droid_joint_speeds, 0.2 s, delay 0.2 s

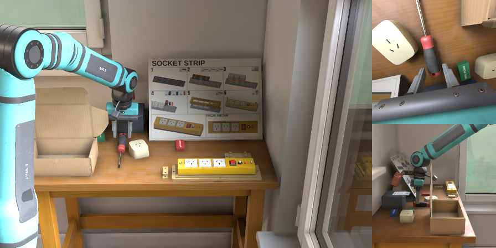R joints -17 8 115 7 54 -31, 653 205 40, 2 11 -99, -69 72 7, 42. Base. Camera -410 -989 918, 68 57 -47, 64 -77 0

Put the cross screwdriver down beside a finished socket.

[0.25, -0.33, 0.07, 0.40, -0.21, -0.45, 0.62, 0.000, 0.000, 0.00]
